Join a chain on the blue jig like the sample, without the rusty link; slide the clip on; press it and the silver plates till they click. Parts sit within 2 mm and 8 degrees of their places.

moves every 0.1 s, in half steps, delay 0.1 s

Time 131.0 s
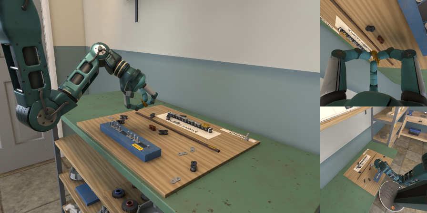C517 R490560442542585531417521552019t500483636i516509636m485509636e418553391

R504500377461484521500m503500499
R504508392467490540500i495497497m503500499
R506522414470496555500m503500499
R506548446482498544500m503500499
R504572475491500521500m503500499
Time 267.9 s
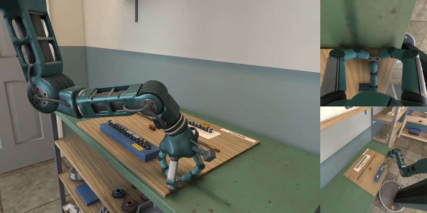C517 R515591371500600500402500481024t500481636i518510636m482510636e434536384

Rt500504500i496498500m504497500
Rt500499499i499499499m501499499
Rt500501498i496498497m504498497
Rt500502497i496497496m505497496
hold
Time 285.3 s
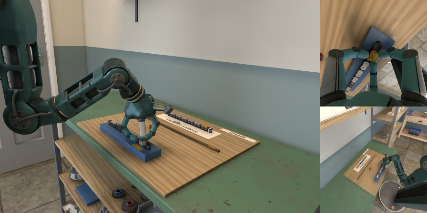C517 R489580406505600504425506435026t500478637i518511636m482510636e413553389

Ri501501501
hold
hold
R500490500
R500480503500496500500t500504499i498499500m502499500
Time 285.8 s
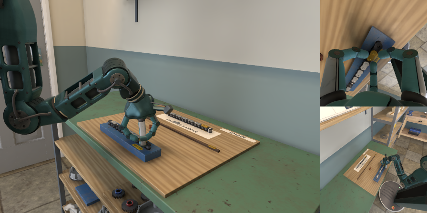C517 R489580406505600504425506435026t500478637i518511637m482510636e413553389

R511482521499486502500t500506499i495497499m504498500
R525488547497476500500
R538496575497462500500t500504500i496497500m504498500
R547502594497454500500t500503500i496498500m504498500
R552504603497452500500t500503500i496498500m504498500
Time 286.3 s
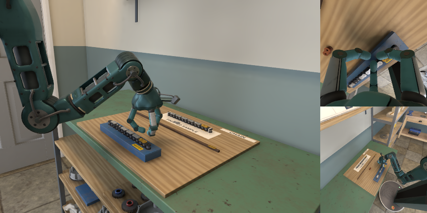C517 R495577419504600502442504419015t500484636i514508636m486508636e424552390

R552502606499452502500t500504500i496498500m504498500
R551498605499454502500t500504500i496498500m504498500
R552498603499458502500t500504500i496498500m504498500
R552500603499460502500t500504500i496497500m504498500
R552500606500462500500t500504500i496497500m504498500
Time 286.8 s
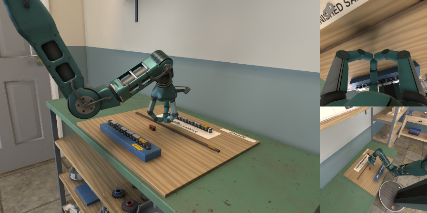C517 R508577447502600500480500402003t500490636i508505636m492505636e447546403

R550500602502464501500t500505500i496498500m504498500
R548500595502466501500t500501500i498499499m501499499
R540506579500472500500t500503498i496497497m504498497
R531514559500480500500i495497496m505497496
R519520535503488500500m505497497
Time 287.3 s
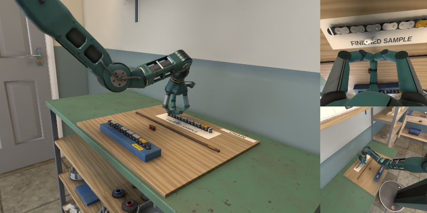C517 R520578473500600499511499401000t500492637i507504638m493504637e466530420

R509522512
R502514501
R500506500
R500502500500500500500
hold
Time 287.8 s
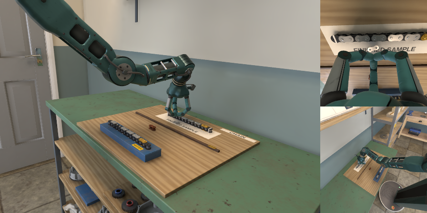C517 R522582476500600500515500401000t500492637i507504638m493504637e469526423

hold
R500518500
R500534500
R500534500
R503524500m504498497
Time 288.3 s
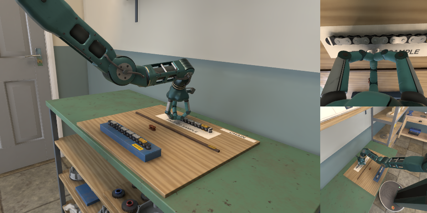C517 R522586476500600500515500401000t500492637i507504638m493504637e469525423

R501518498
R500514500i496498497
hold
hold
R495504496500512500500m503498498
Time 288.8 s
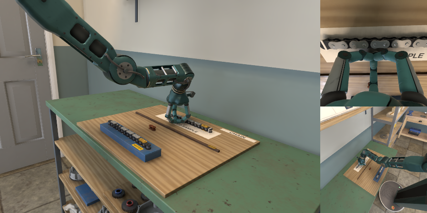C517 R522590476500600500515500401000t500492637i507504637m493504637e469525423

R493504492500524500500
R490504490500528500500
R490504490500530500500
R491504488499530502500
R491504488499528502500
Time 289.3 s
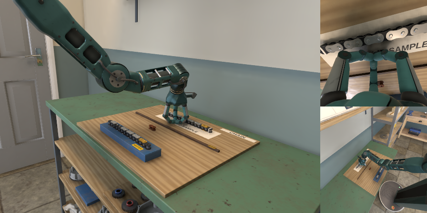C517 R521590474501600500492500400000t500492637i507504637m493504637e464530420

R490504490500528500500
R492504491500528500500i497498497
R495504494500518500500
R498502496t500505496i493496494m507496494
R498492499t500512491i484491486m515491486
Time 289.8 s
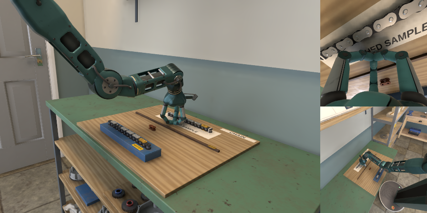C517 R519590472501600500472501404000t500492637i507504637m493504637e459535418

R500482500499500502500t500514488i481489481m518489482
R500476500t500507493i488493488m511493489
R500474500t500494498i502501496m498501497
R500484500t500485502i512507500m488507501
Rt500485503i513508501m487508502
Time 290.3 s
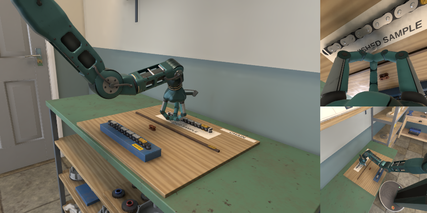C517 R519585472500600500472500404000t500491634i507504634m493504634e459535418

Rt500490502
Rt500496500
hold
R500494500
R500478500
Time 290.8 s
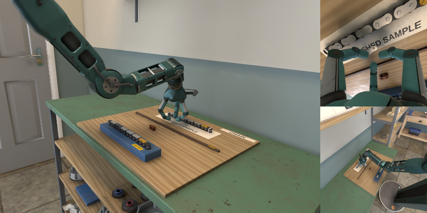C517 R519585472500600500472500404028t500478636i519511636m481511637e460535418

R500462500
R500456500
R500458500
R500458500
R500462500
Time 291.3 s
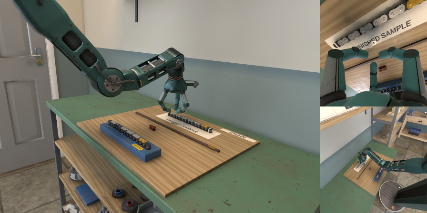C517 R519573472500600500472500404028t500477637i519511636m481511637e461533419

R500478500
hold
hold
hold
Rt500505503i499499503m501499503
Rt500519508i502501514m498501513
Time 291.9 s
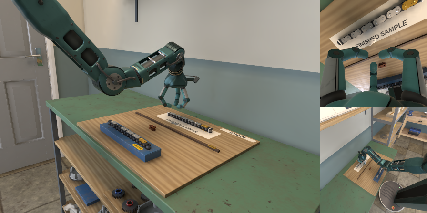C517 R519570472500600500472500404028t500478637i519511637m481511637e462533420

Rt500537507i497498521m503498521
Rt500548498i496498520m504497520
Rt500538491i494497512
Rt500524488
Rt500511492i498499501m502499501
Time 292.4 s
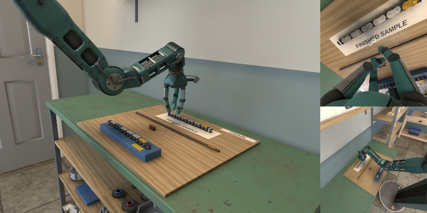C517 R519570472500600500472500404031t500529640i519511662m482510661e462533420

Rt500502498i496498498m503498499
Rt500491506i494497489m506496490
Rt500476514i493496471m508496471
Rt500472515i503502457m497502456
Ri509505463m491505462
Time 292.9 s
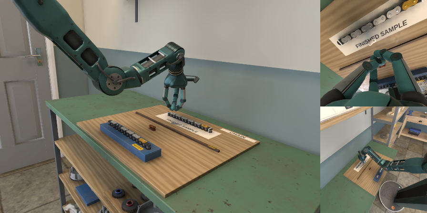C517 R519571472500600500472500404009t500522643i508504644m493504644e462533420

Rt500481511
Rt500487508i500500490m499501490
Rt500491504i502501496m498501497
Rt500494502
R502500501500490500500
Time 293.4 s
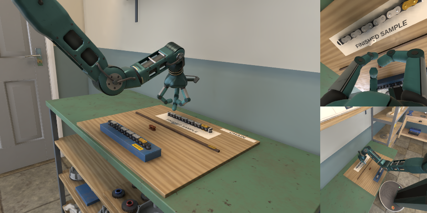C517 R519570472500600500472500404011t500503652i517510614m483510614e462533420

R504500505500476500500
R504500508500464500500
R504500511500456500500
R504500511500458500500
R504498508502466501500
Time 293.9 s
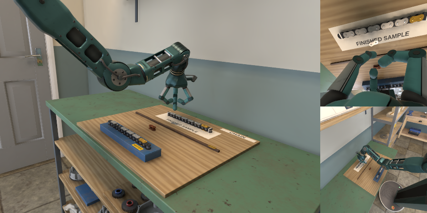C517 R520571474500600500501500400010t500500652i518510612m483510613e465529421

R502508504502478501500
R500520500
R498528499
R500530500
R500522500
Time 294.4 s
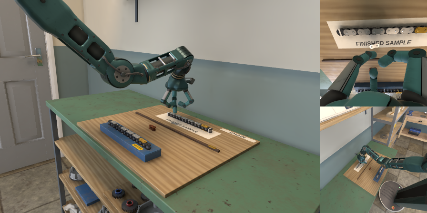C517 R520575474500600500514500401010t500500652i518510612m483510613e468527422

hold
hold
hold
R500518500
R500536500
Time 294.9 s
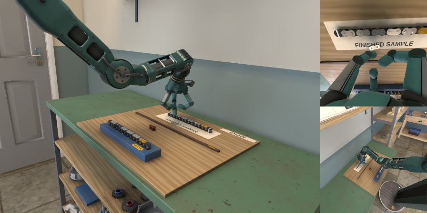C517 R520577474500600500514500401010t500500652i518510612m483510613e467527422

R500536500
R500526500
R500518500
R500514500
R500508500
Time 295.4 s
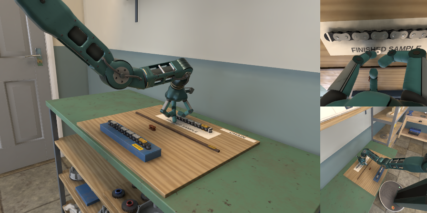C517 R520585474500600500514500401010t500500652i518510612m483510613e467528421

hold
R500502500
hold
R499502502t500499501
R495504509
R491504518
R487504523t500496502
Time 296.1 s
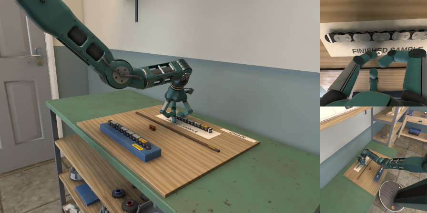C517 R519586476500600500514500401012t500503651i518510612m483510613e467528422

R486502525
R486502525t500495503
R487502523t500495503
R487504523500500500500t500494503
R489504524t500494503
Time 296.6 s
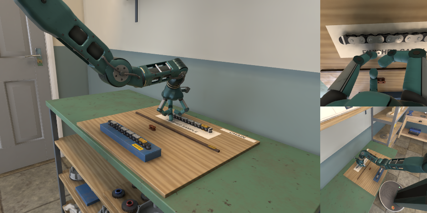C517 R516586482500600500514500401012t500502651i518510612m483510613e465527426

R486504525
R487504523
R489504524t500493504
R488504526
R486504525
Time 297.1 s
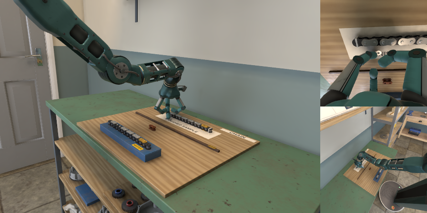C517 R513586488500600500514500401011t500501652i518510612m483510613e465526428

R486504525t500493504
R486506525
R487506523
R487506523
R486506525t500492504
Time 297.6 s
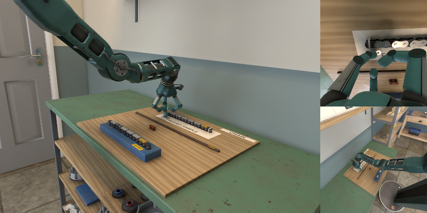C517 R510586494500600500514500401011t500501652i518510612m483510613e464524432

R486506525
R486506525
R486506525
R486506525
R486506525t500492504
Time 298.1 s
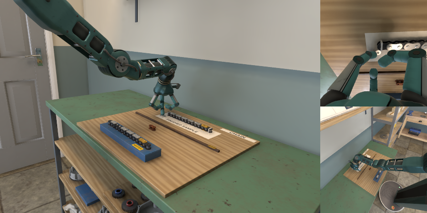C517 R507586500500600500514500401011t500501652i518510612m483510613e463521436

R487506523
R492506514
R495504506t500491504
R496496502
R497486500
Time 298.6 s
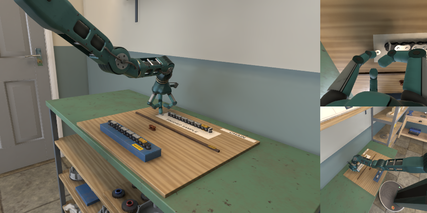C517 R505585503500600500514500401011t500498653i518510612m483510613e462519438

R500478500t500496502
R502474501t500505498
R500484500t500507497
Rt500507497
hold
